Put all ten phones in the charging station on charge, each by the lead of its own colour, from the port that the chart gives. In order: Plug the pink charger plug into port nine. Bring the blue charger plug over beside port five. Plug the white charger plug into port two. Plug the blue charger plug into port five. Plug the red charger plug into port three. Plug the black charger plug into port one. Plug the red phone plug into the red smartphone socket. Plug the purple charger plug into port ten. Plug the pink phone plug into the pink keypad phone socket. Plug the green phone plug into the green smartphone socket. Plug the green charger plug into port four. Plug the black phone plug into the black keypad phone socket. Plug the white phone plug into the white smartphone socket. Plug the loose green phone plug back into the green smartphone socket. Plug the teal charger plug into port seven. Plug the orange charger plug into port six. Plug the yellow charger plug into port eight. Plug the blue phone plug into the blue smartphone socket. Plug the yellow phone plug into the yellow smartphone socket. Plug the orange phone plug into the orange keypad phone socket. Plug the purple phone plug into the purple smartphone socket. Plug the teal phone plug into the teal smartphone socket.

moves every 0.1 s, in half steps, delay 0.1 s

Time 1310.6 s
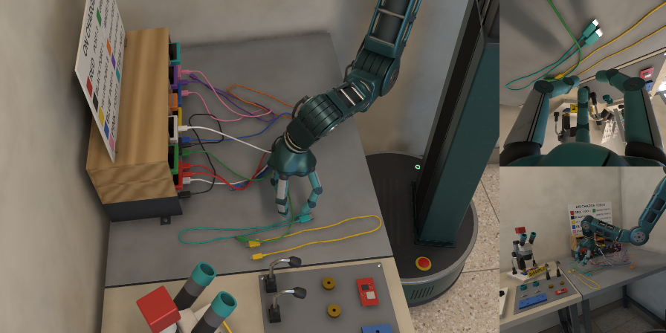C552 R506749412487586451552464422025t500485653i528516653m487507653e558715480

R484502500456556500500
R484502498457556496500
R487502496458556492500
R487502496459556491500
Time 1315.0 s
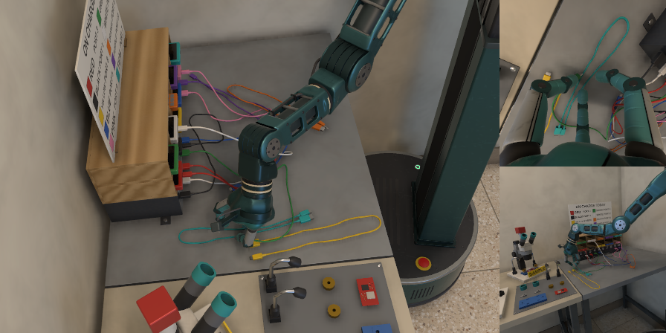C552 R479761405472595513482481596029t500482653i528516653m484509653e537697463

R498518499
R500518500
R500514500
R500508500
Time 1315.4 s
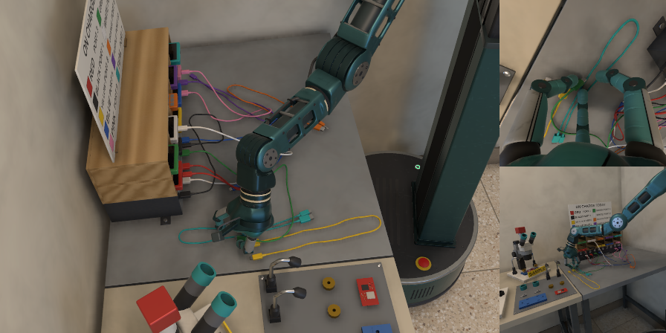C552 R479765405472595514481480596029t500482653i528516653m484509653e536695462

R500504500
hold
Rt500499500
hold
Rt500498500
hold
Rt500498500
hold
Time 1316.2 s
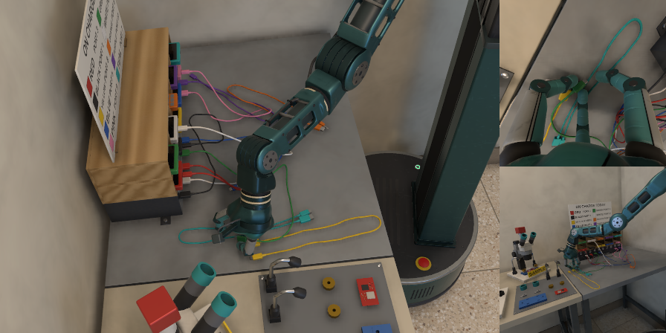C552 R479765405471595514481480596029t500481652i528516653m484509653e536695462

Rt500498500m505497500
Rt500506501
R500500500m505497500
Rm504498500
hold
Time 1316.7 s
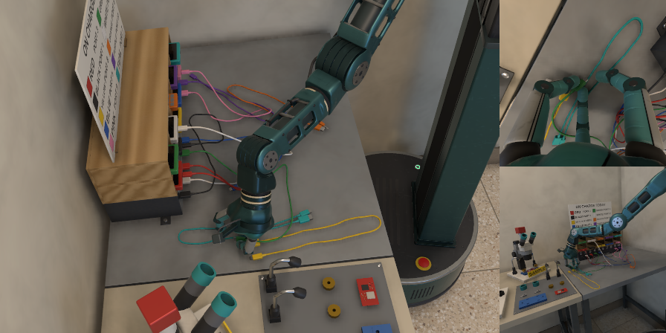C552 R479765405472595514480480596022t500486653i528516653m489506653e536695462

Rm505497499
Rm506497498
Rm506497497
hold
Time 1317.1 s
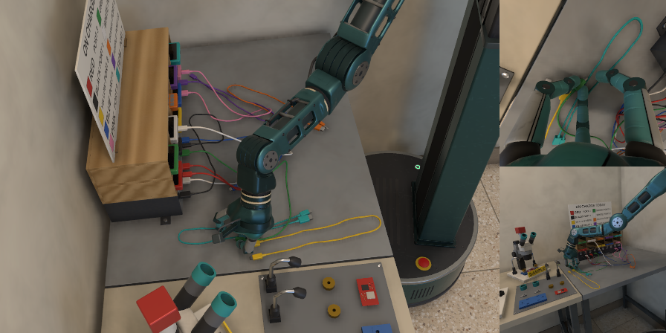C552 R479765405471595514480480596020t500486654i528516653m492505653e536695462

Rm503498497
Rm501499498
Rm500500499
Rm499500500
